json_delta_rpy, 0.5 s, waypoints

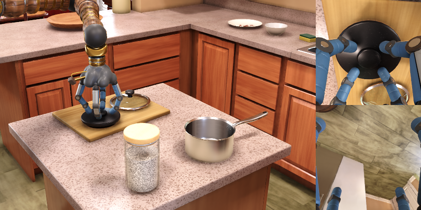R 563 -370 367, 9 5 -100, 77 -64 4, 195, tips 0 -110 179, 109 0 179, 0 109 179, -109 0 179. L 410 427 64, 0 0 -100, -88 -48 0, 65, tips 0 42 178, 42 0 179, -1 -42 179, -43 0 179. Camera 1319 -663 708, -47 78 -41, 86 52 0

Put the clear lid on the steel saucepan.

{"right": {"position": {"x": 0.2, "y": 0.2, "z": 0.0}, "rotation": {"roll": 0.1, "pitch": -0.1, "yaw": 0.0}}, "left": {"position": {"x": -0.2, "y": 1.4, "z": 36.1}, "rotation": {"roll": 0.2, "pitch": -0.4, "yaw": -0.5}, "grip": 0.31, "thumb": {"thumb_x": 0.0, "thumb_y": -0.8, "thumb_z": 0.6}, "index": {"index_x": -0.7, "index_y": 0.0, "index_z": -0.1}, "middle": {"middle_x": 0.8, "middle_y": 0.7, "middle_z": -0.1}, "ring": {"ring_x": 0.7, "ring_y": 0.0, "ring_z": -0.1}}}
